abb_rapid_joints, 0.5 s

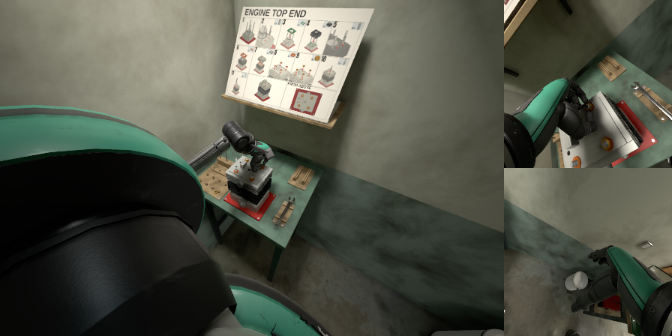R joints 18 73 28 112 78 -103 14, 377 -440 493, 0 0 -100, 100 0 0, 96, tips 15 -12 123, 21 106 124, 4 106 125, -13 107 122, -28 104 102. L joints -9 41 9 123 33 -75 19, 418 343 184, 0 0 -100, -100 -6 0, 10, tips 17 -29 106, 17 -65 108, 6 -43 74, -10 -41 66, -21 -40 60. Torso joints 405. Base. Head 43 45. Camera 63 56 641, 51 48 -71, 68 -73 -1
T_ROB_R: MoveAbsJ [18.0,72.8,28.1,112.4,77.6,-103.0,13.9], vmax, fine, tool0;
T_ROB_R: g_MoveTo 96.0;
T_ROB_R: Set_thumb [14.9,-12.0,123.1];
T_ROB_R: Set_index [21.1,105.6,124.2];
T_ROB_R: Set_middle [3.9,106.3,125.3];
T_ROB_R: Set_ring [-12.6,106.7,121.6];
T_ROB_R: Set_little [-28.2,104.4,102.2];
T_ROB_L: MoveAbsJ [-9.3,40.9,9.2,122.6,33.3,-75.3,18.6], vmax, fine, tool0;
T_ROB_L: g_MoveTo 10.0;
T_ROB_L: Set_thumb [17.1,-29.0,105.9];
T_ROB_L: Set_index [17.5,-64.6,108.2];
T_ROB_L: Set_middle [6.1,-43.5,74.1];
T_ROB_L: Set_ring [-9.8,-40.6,66.1];
T_ROB_L: Set_little [-21.4,-39.5,59.7];
Set_torso [405.2];
Set_base [0.0,0.0,0.0];
Set_head [43.0,44.9];

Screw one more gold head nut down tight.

T_ROB_R: MoveAbsJ [18.0,72.7,28.2,112.5,77.6,-103.1,14.0], vmax, fine, tool0;
T_ROB_L: MoveAbsJ [1.5,28.8,-3.1,122.9,-1.9,-100.3,56.5], vmax, fine, tool0;
T_ROB_L: g_MoveTo 7.6;
T_ROB_L: Set_thumb [17.1,-31.0,106.9];
T_ROB_L: Set_index [17.4,-61.6,108.2];
T_ROB_L: Set_middle [5.7,-44.0,73.8];
T_ROB_L: Set_ring [-9.9,-40.3,65.4];
T_ROB_L: Set_little [-21.2,-39.5,59.8];
